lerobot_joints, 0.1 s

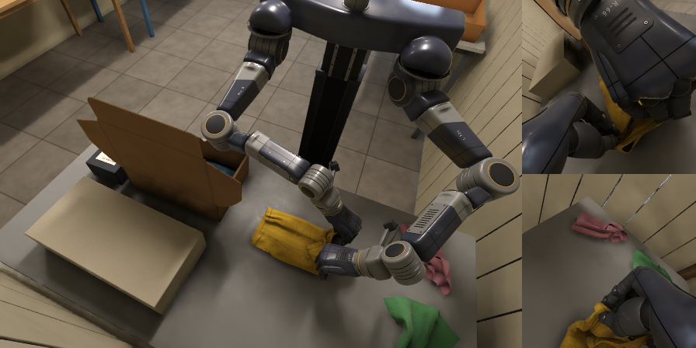R joints 0 68 -84 76 77 -55 -17, 409 177 857, 0 0 -100, 2 100 0, 0, tips 15 38 125, 22 52 126, 3 48 125, -13 47 122, -27 49 109. L joints 45 77 -93 68 115 -70 -76, 520 174 858, 0 0 -100, 3 100 0, 0, tips 14 -41 125, 22 -50 126, 4 -52 125, -12 -47 122, -27 -49 109. Torso joints 550. Base. Camera 848 81 1642, -55 -21 -81, -40 92 4
{"right_j1.pos": 0.3, "right_j2.pos": 67.8, "right_j3.pos": -83.8, "right_j4.pos": 76.3, "right_j5.pos": 77.1, "right_j6.pos": -54.8, "right_j7.pos": -17.5, "right_grip.pos": 0, "right_thumb_x.pos": 14.8, "right_thumb_y.pos": 37.9, "right_thumb_z.pos": 124.6, "right_index_x.pos": 21.6, "right_index_y.pos": 51.6, "right_index_z.pos": 126.0, "right_middle_x.pos": 2.6, "right_middle_y.pos": 47.7, "right_middle_z.pos": 125.0, "right_ring_x.pos": -12.8, "right_ring_y.pos": 47.3, "right_ring_z.pos": 121.9, "right_little_x.pos": -27.3, "right_little_y.pos": 48.9, "right_little_z.pos": 109.2, "left_j1.pos": 44.8, "left_j2.pos": 76.9, "left_j3.pos": -93.4, "left_j4.pos": 68.5, "left_j5.pos": 115.2, "left_j6.pos": -69.7, "left_j7.pos": -76.1, "left_grip.pos": 0, "left_thumb_x.pos": 14.0, "left_thumb_y.pos": -40.9, "left_thumb_z.pos": 125.0, "left_index_x.pos": 22.2, "left_index_y.pos": -50.4, "left_index_z.pos": 125.7, "left_middle_x.pos": 4.5, "left_middle_y.pos": -52.2, "left_middle_z.pos": 125.4, "left_ring_x.pos": -12.1, "left_ring_y.pos": -47.2, "left_ring_z.pos": 121.5, "left_little_x.pos": -27.2, "left_little_y.pos": -49.0, "left_little_z.pos": 109.1, "t1.pos": 550.3, "forward.pos": 0.0, "left.pos": 0.0, "turn_left.pos": 0.0}

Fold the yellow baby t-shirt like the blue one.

{"right_j1.pos": 0.8, "right_j2.pos": 67.8, "right_j3.pos": -83.7, "right_j4.pos": 76.9, "right_j5.pos": 77.2, "right_j6.pos": -55.1, "right_j7.pos": -17.4, "right_grip.pos": 0, "right_thumb_x.pos": 19.6, "right_thumb_y.pos": 74.3, "right_thumb_z.pos": 105.5, "right_index_x.pos": 18.5, "right_index_y.pos": 28.1, "right_index_z.pos": 114.9, "right_middle_x.pos": 4.8, "right_middle_y.pos": 38.7, "right_middle_z.pos": 119.5, "right_ring_x.pos": -12.8, "right_ring_y.pos": 47.3, "right_ring_z.pos": 121.9, "right_little_x.pos": -27.9, "right_little_y.pos": 48.7, "right_little_z.pos": 109.4, "left_j1.pos": 44.7, "left_j2.pos": 77.0, "left_j3.pos": -93.5, "left_j4.pos": 69.0, "left_j5.pos": 114.9, "left_j6.pos": -69.2, "left_j7.pos": -75.3, "left_grip.pos": 0, "left_thumb_x.pos": 19.7, "left_thumb_y.pos": -79.0, "left_thumb_z.pos": 103.7, "left_index_x.pos": 18.4, "left_index_y.pos": -29.0, "left_index_z.pos": 115.0, "left_middle_x.pos": 5.0, "left_middle_y.pos": -40.1, "left_middle_z.pos": 119.3, "left_ring_x.pos": -12.1, "left_ring_y.pos": -47.1, "left_ring_z.pos": 121.5, "left_little_x.pos": -27.6, "left_little_y.pos": -49.3, "left_little_z.pos": 109.0, "t1.pos": 550.4, "forward.pos": 0.0, "left.pos": 0.0, "turn_left.pos": 0.0}
